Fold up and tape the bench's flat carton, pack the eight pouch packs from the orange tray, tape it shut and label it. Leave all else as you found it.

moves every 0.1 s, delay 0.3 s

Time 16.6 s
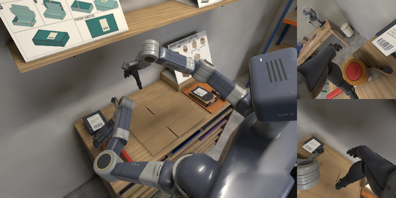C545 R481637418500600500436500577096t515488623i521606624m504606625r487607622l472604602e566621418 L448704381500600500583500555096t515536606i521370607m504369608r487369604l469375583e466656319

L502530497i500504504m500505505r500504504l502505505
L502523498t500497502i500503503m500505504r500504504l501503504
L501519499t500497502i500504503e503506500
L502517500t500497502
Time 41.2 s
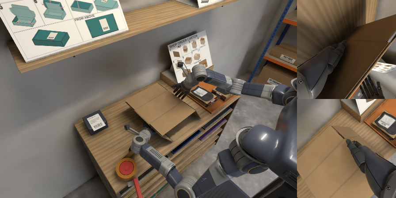C545 R531679432431567472528560575029t556604575i527643597m504652604r482645597l461621588e627665441 L510705415559474577514410458029t555396574i526358600m504347602r482357600l460377585e543695310

Rm499501497r499499501 Li501499498
Rm498501498r498498502 Lm500502502r501502503
Rm497500498l499501497 Li501500499
R504501500498499503500m497500498r497498502l499502497 L504496503500501501500i500503502m500502503r501503504
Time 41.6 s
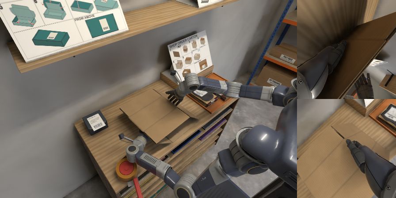C545 R524685426432568474528557577030t556604575i527643597m506654602r484647596l461622587e620665435 L505705411554458573503414449031t555396574i526356597m504345600r482354596l460377585e542695313

R517490508499498506500m497501496r497499501l499502496 L509496506497501505500i501500498r501502502
R531478517500498509500m497503495r497498501l499500499e533511519 L514495510494500509500i501500498m501503504
R540471523501498511500m499502496r498500498l500499500e540511521 L518495512492500511500i501498495m500501501r500501501e499499493
R544474523502497513500m501499502r499501497e546517516 L519496511491499514500i500497494r500502502
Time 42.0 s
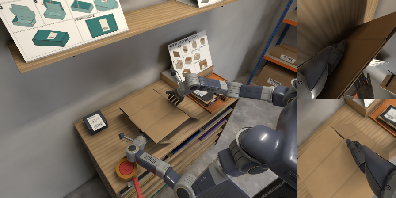C545 R525685427431568474527557577029t556604575i527643597m505653603r484645598l461621587e621666435 L505705411555460574504413450030t555396574i527357598m504346601r483355597l460377585e542694313

R547487524502496517500r500503496l500503496e560533505 L521498508492493522500i500499498r500501501
R550499524502495521500r501503496l499504495e574548489 L524497505494488530500i499501502
R552506523503494524500e580556467 L525494503497487533500m500499499r499499498
R549512521504494525500e574556443 L524493502501489532500i500501502r499499498
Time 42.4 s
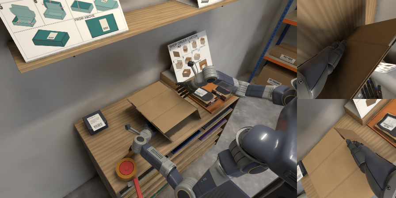C545 R541674436421555473514559580030t556604575i527643597m504655600r481642601l461619590e637671443 L512705416559481578522410462030t555396574i527356594m504347603r483357599l460377585e543695309

R534526514508496522500e553551423 L519493499506495530500
R517539504513497518500e528542412 L514494496509500528500
R505539498513498513500r500502497e509528421 L508497495510503522500r500499500
R502532497510499510500 L505497495509504515500
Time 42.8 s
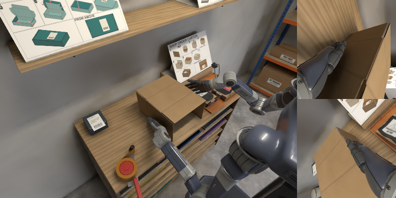C545 R563679446408524468484552584030t556604575i527643597m504654602r483642601l460620589e674699421 L523703418546510588571436470030t555396574i527356597m504346602r482356597l460377585e565704305

R501529497509498508500r500503497 L504498495508505512500
R501526497509499507500r499503496 L505497496508505512500
R499521496507499506500r499503496e469500450 L507497498507504510500
R497515493505499505500e480498470 L508498500506503507500
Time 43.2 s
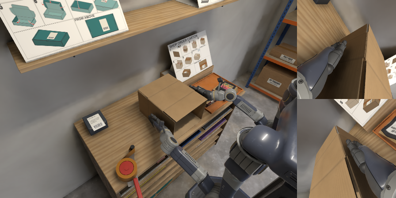C545 R564692446406514468475535590030t556604575i527643597m504654602r483642601l460620589e676707396 L525702416547511588583460461030t555396574i527356597m504346602r482355597l460377585e577707308

R495509492503499502500e493499487 L508499503503502504500e513501512
R494503493r499502496e499500497 L509499505501501502500e510501510
R495501495r499502496e501500501 L509499504i500500499r500500499
R497500494e502500502 Lr500502502
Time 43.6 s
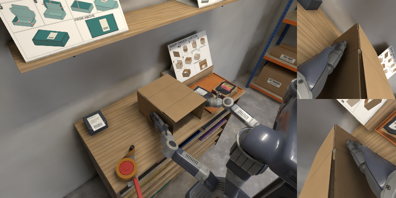C545 R563700444406509469471524593030t556604575i527643597m504654601r483644599l460620588e665708374 L528701416550509586585475453031t555396574i527356596m504345601r482355597l460377585e586708314

Rm500498502r498502496l500503496e503501503 Li500502502
Ri500498502r498501496 Li500501502m501503504r501502503
R498499495m500498503r498502496l499503496 L505498502500502499500i500502502m501504504r501503504
R498490496497498498500t499500500i500498503l499502496 L504490502497502497500i500503503r501504505
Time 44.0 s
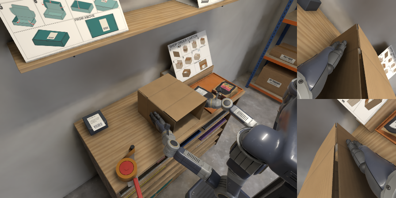C545 R562701444405510470473524593031t556604575i527645595m504655600r483645597l461621588e664707373 L529701417549510587586476454032t555396574i527355595m504344598r482353594l460377585e589708316

R498481497494498495500m500497504r501499502l499502496e535502553 L504479503495502494500i500503503m502505505
R498476497492498494500i500497504m500496504l500501496e539498569 L504474503494502493500r501504504
R498473497491498495500i500498502m500496504e526493566 L504472503493502493500m502504505r501504504
R496465499488498492500t499501500i501498502l500500498 L503466504489503491500m501505505r501504504
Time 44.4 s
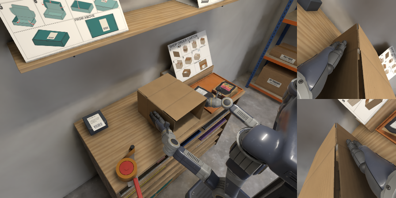C545 R561698444405511470474527593031t555604574i527645595m504655600r481647594l460622586e666708376 L528698417549511586585472455031t555396574i527356595m504345599r482354596l460377585e586708314

R494456501484497488500t501500500i501497503m500496505r500498502l500500501 L501458506485503487500i500502503m501505506
R491453502481498486500i501496505m500495505l500501501 L499455508482502484500m501505506r501504504
R491457503480498485500i500496505m500495506r500498503l500499502 L498458510481501482500i499502503m501504505r501504505
R491462504479498485500i500496505l500499501e471448567 L498463511480502482500m501505506r500503504e431444526
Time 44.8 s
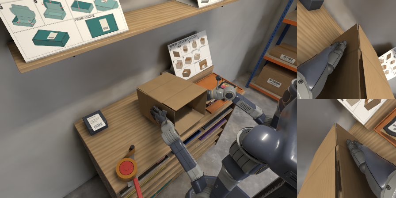C545 R561686445407518467478545587030t555604574i527645595m504655600r482646596l460623583e677706404 L528686418551518584581456461030t555396574i527357596m504346601r482355597l460377585e564704305

R491467504479498485500i500496504m500495506r501498503e470448553 L498468511480502482500r500504504e445444530
R490474504479498485500r501498502 L498474512481502482500i499501502r500503504e461450535
R490480505478498485500m500494506r500499501 L498480512481502482500e473456537
R489487506478498485500i500496504r500498502 L497488513481502482500i500501501e481460536
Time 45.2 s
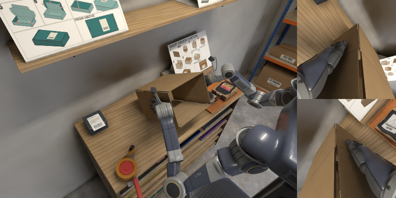C545 R558670448413529461493572569030t556604574i527644596m504655600r482646596l460623585e667687438 L525670421557530577566428479030t555396574i527357597m504346601r482355598l460377585e530684311

R488495506478498485500r500497503 L496495514481501482500i500502502r501503503
R488503506478498485500m500494507 L496504514481501481500i500501501r501504504
R488511507478499485500i500496505 L496511514481500481500r500503503
R488518507478499486500i500495505 L496518513481500482500i499502502r500504504
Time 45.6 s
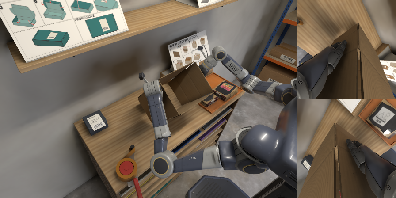C545 R555664452421537450514589543030t556604574i527644596m504654601r482645597l460623585e655669451 L521664425565537566545411505031t555396574i527356597m504346601r482355597l460377585e517664325

R489522506478500486500i500496505 L497523513481500482500i499502502m501506507
R492519503484500490500m500494507r500498503 L500520510487500486500
R495512499492500497500 L503512506495500493500i499503503r500505505
R497505496 L505505503500499497500m500508508
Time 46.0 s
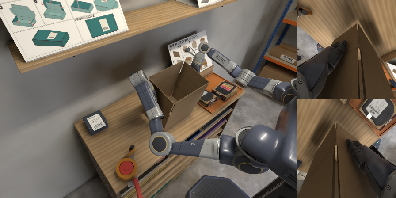C545 R551671456431537438537592514029t556604574i527643597m505654602r482645597l460623585e642658452 L518671429575538555522408534031t555396574i527356596m505345601r483355597l460377585e516653341

R498502495499501502500m500494506r501499501
Rm500493506r501498502 Lr500505505
Ri500497503m500494505r500499501 Lr500505505
Rr500499501 Li500503503
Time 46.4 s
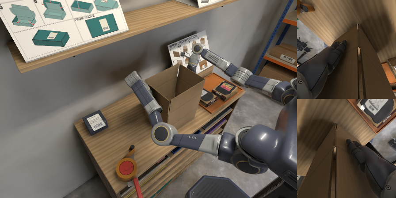C545 R550676457435537434545589506029t556604574i527643598m504653603r482644598l460623585e636655450 L517676430578537550515411543030t555396574i527357597m504346601r483356597l460377585e518650349

R501499499m501494506 L502499501r500504505
R506498503i500498502r500499500 L496498496i500503503m501507507
R512497505500498504500m501494506 L494494490505502499500i500503503
R516494503503494505500i500501499r500502498 L495488484509508503500i500499499r500501501
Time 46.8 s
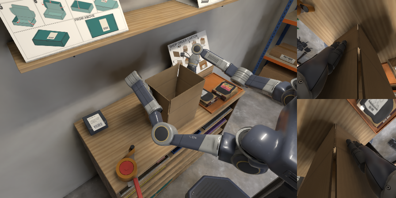C545 R550676458435537434545589506028t556604574i527642598m504652603r482644599l460623585e636655450 L516677430578538550515411543029t555396574i526358598m504347603r482357599l460377585e518650349

R521488499508487508500i500502497m500502499e516500506 L498479476514514507500i500497498m500499499r500497497e489496475
R525483494513479512500i500502497m500506494e522497509 L501470470519520510500m500495495r500496496e486488465
R527480491515475513500i500502498m500506494e527491511 L502466468521523513500i500499499m500494494r500497496e486481461
R527480490515475513500e530484513 L503467468521524513500e489480463
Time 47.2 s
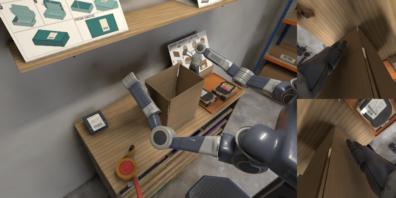C545 R555675459437536431539591511025t556604574i527641599m505646609r482645598l460623585e639656451 L514673425581535547521408533025t555396574i526359599m505353608r482359602l460377585e517651345

R526482492515476513500e530482511 L503469470520524512500e493487469
R524484494514476512500e526485508 L501470473520523512500e497487473
R523485496514476512500e524485506 L499471475521524512500e497486476
R524486498515475513500e523489504 L496472475521525513500
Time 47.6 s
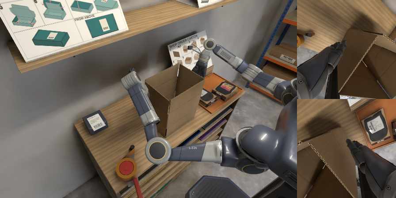C545 R567667455457542420511590542029t556604574i527644596m505653602r482645597l460623585e651653456 L515659411587539529543410493029t555396574i526357597m505347602r482356598l460377585e511644328

R525485499516473514500 L493472477522525513500
R525486500517472515500 L492473478522526514500e500491487
R523488502517473514500 L491474479522526514500e500489488
R521489503516474513500 L491474480522526513500e501493491
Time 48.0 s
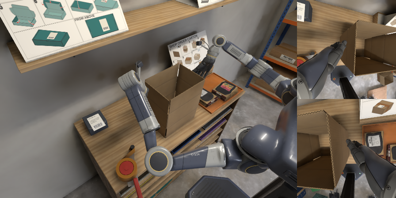C545 R578661454479554419475577558029t556604574i527644597m505653602r482645597l460623585e663647459 L514647399586551511549429449030t555396574i526357597m505347602r482356597l460377585e510640316

R518492504515474513500 L493477485522526513500
R516494506515475513500 L495481492522525513500
R513497509515475513500 L499487504522525513500
R510499511515474513500 L502494515521524513500
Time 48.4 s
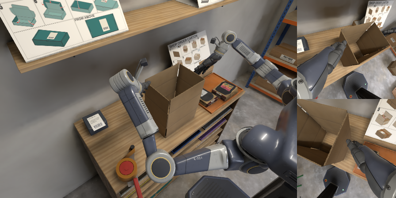C545 R588657456497571430437553557029t556604574i527644597m505653602r482645597l460623585e671648459 L509637390575566499533461414030t555396574i526357597m505347602r482356597l460377585e510636311

R506502513516474514500e505505498 L505499527520523513500
R504504515516474514500 L507502535520524512500
R502506517516473514500 L509504539521524513500
R500507518516474513500 L509506539522524513500e504501533
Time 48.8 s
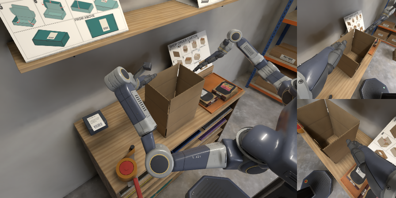C545 R593656461505586449410526536029t556604574i527644597m505653602r482645597l460623585e675650458 L507633393559581498502496400030t555396574i526357597m505347602r482356597l460377585e510637316

R500505512511482509500 L506504527515517509500
R501501503505492504500 L503501510506507504500
R501499499
hold
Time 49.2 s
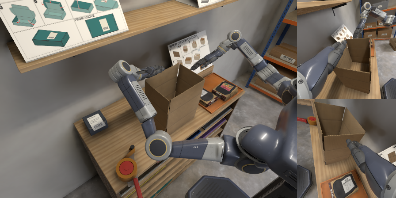C545 R593660470502596472400502500029t556604574i527644597m505653602r482645597l460623585e675654457 L510635412543590506464523410030t555396574i526357597m505347602r482356597l460377585e511638332

hold
hold
hold
R500500499 L500500500
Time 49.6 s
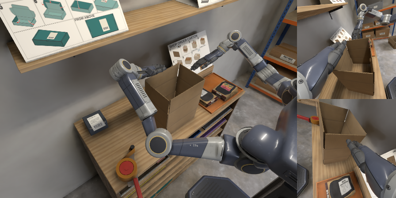C545 R593660470501596473400501499029t556604574i527644597m505653602r482645597l460623585e675654457 L510635411542590506462524410030t555396574i526357597m505347602r482356597l460377585e511638333

hold
R500500498
hold
hold
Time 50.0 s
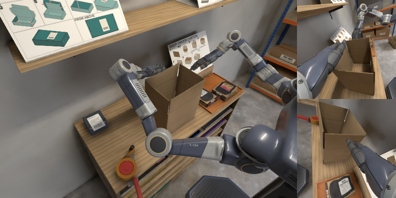C545 R593660470501596473400501499029t556604574i527644597m505653602r482645597l460623585e675654457 L510636412542590506463524410030t555396574i526357597m505347602r482356597l460377585e511638333

R500503507506490506500 L504502516510510506500
R500506515513479512500 L507504533519520511500
R500508519516474513500e496503499 L509506540521524513500
R501508518515476512500e496501500 L509506537520523513500
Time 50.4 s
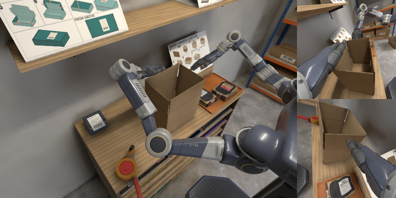C545 R593660470501597475400500497029t556604574i527644597m505653602r482645597l460623585e675654457 L510636412541591507461525411030t555396574i526357597m505347602r482356597l460377585e511638333

R501505510509485508500 L506503522513514508500
R501501502 L503500505505505503500
hold
L500499497
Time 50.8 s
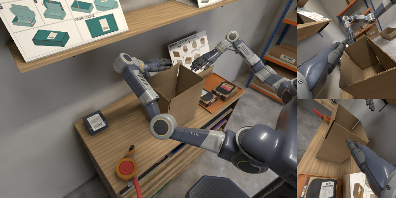C545 R592664479487599494409486460029t556604574i527644597m505653602r482645597l460623585e673656456 L512638430530593523429538441030t555396574i526357597m505347602r482356597l460377585e516634350

hold
hold
hold
Lt514509503i499502502m500501501
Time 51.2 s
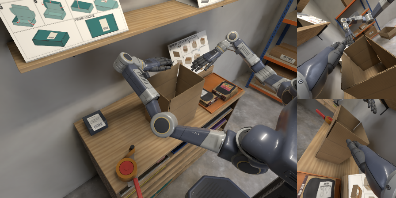C545 R592664479487599494410486459029t556604574i527644597m505653602r482645597l460623585e673656456 L512638430529593524428538442030t555396574i526357597m505347602r482356597l460377585e517634350

Lt530536517i498506505m499504502r501502502l501500500
Lt522570532i496509507m499514506r503504503l503499500
Lt487595538i496510507m499519505r504511506l507499500
Lt442598518m500512501r504511505l508498499
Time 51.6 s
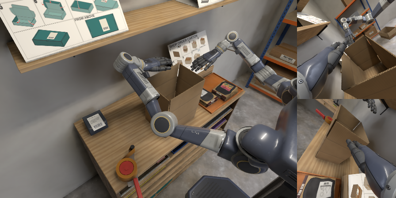C545 R592664479487599494410486460029t556604574i527644597m505653602r482645597l460623585e673656456 L512638430529593524428538442039t571408579i525360600m505349604r482356598l460377585e517634350

Lt440570499i499504502m500505499
Lt460537489m500503499
Lt483514491m500503500
Lt493505495
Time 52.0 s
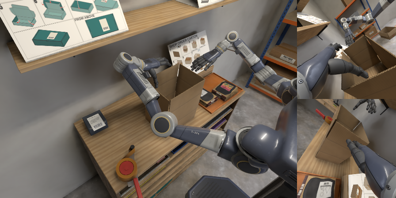C545 R592664479487599494410486460029t556604574i527644597m505653602r482645597l460623585e673656456 L512638430529593524428538442096t544513617i522369606m504366608r487368604l468376585e517634350

R500500499 L501502499t497498501i500504504m500505504r500505504l502504504
R499503498 L501515500t499489509i500512510m500512510r500513510l502510510
R497506496 L502529502500501500500t500489509m500512510r500512510l501505505
R496507496500501500500 L501536504t500490507i500508506r500507505l500504503
